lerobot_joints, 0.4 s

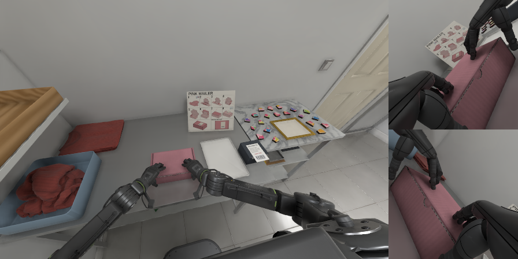R joints 16 40 -59 116 -10 -44 53, 441 -56 912, 33 17 -93, 82 43 37, 75, tips 13 -2 105, 18 86 105, 3 84 105, -10 83 102, -23 80 90. L joints 6 39 -43 115 9 -35 28, 447 88 911, 31 -20 -93, -78 50 -37, 76, tips 13 3 105, 17 -86 105, 3 -86 105, -11 -82 102, -23 -79 90. Torso joints 849. Base. Camera 131 -17 1522, 69 -15 -71, -21 -98 0
{"right_j1.pos": 16.1, "right_j2.pos": 39.5, "right_j3.pos": -59.5, "right_j4.pos": 116.2, "right_j5.pos": -10.1, "right_j6.pos": -44.0, "right_j7.pos": 53.1, "right_grip.pos": 93, "right_thumb_x.pos": 12.5, "right_thumb_y.pos": -2.4, "right_thumb_z.pos": 105.5, "right_index_x.pos": 17.5, "right_index_y.pos": 85.5, "right_index_z.pos": 105.4, "right_middle_x.pos": 3.3, "right_middle_y.pos": 84.0, "right_middle_z.pos": 105.2, "right_ring_x.pos": -10.4, "right_ring_y.pos": 82.8, "right_ring_z.pos": 102.5, "right_little_x.pos": -23.1, "right_little_y.pos": 79.8, "right_little_z.pos": 89.8, "left_j1.pos": 5.6, "left_j2.pos": 39.1, "left_j3.pos": -42.6, "left_j4.pos": 115.2, "left_j5.pos": 8.7, "left_j6.pos": -35.0, "left_j7.pos": 27.6, "left_grip.pos": 94, "left_thumb_x.pos": 13.0, "left_thumb_y.pos": 2.9, "left_thumb_z.pos": 105.2, "left_index_x.pos": 17.3, "left_index_y.pos": -85.7, "left_index_z.pos": 105.4, "left_middle_x.pos": 3.3, "left_middle_y.pos": -86.0, "left_middle_z.pos": 105.1, "left_ring_x.pos": -10.6, "left_ring_y.pos": -82.2, "left_ring_z.pos": 102.4, "left_little_x.pos": -22.9, "left_little_y.pos": -78.8, "left_little_z.pos": 90.2, "t1.pos": 848.8, "forward.pos": 0.0, "left.pos": 0.0, "turn_left.pos": 0.0}

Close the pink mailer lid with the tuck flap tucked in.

{"right_j1.pos": 16.9, "right_j2.pos": 40.8, "right_j3.pos": -59.0, "right_j4.pos": 120.7, "right_j5.pos": -7.9, "right_j6.pos": -47.6, "right_j7.pos": 52.0, "right_grip.pos": 93, "right_thumb_x.pos": 12.6, "right_thumb_y.pos": -4.5, "right_thumb_z.pos": 104.5, "right_index_x.pos": 17.5, "right_index_y.pos": 86.2, "right_index_z.pos": 104.6, "right_middle_x.pos": 3.6, "right_middle_y.pos": 83.0, "right_middle_z.pos": 105.4, "right_ring_x.pos": -10.4, "right_ring_y.pos": 83.8, "right_ring_z.pos": 102.3, "right_little_x.pos": -23.7, "right_little_y.pos": 82.9, "right_little_z.pos": 88.0, "left_j1.pos": 5.9, "left_j2.pos": 40.6, "left_j3.pos": -41.7, "left_j4.pos": 119.9, "left_j5.pos": 9.8, "left_j6.pos": -38.7, "left_j7.pos": 28.1, "left_grip.pos": 97, "left_thumb_x.pos": 12.6, "left_thumb_y.pos": 5.2, "left_thumb_z.pos": 104.3, "left_index_x.pos": 17.9, "left_index_y.pos": -86.9, "left_index_z.pos": 105.2, "left_middle_x.pos": 3.3, "left_middle_y.pos": -84.9, "left_middle_z.pos": 105.1, "left_ring_x.pos": -10.5, "left_ring_y.pos": -83.2, "left_ring_z.pos": 102.2, "left_little_x.pos": -22.9, "left_little_y.pos": -83.3, "left_little_z.pos": 88.2, "t1.pos": 848.8, "forward.pos": 0.0, "left.pos": 0.0, "turn_left.pos": 0.0}
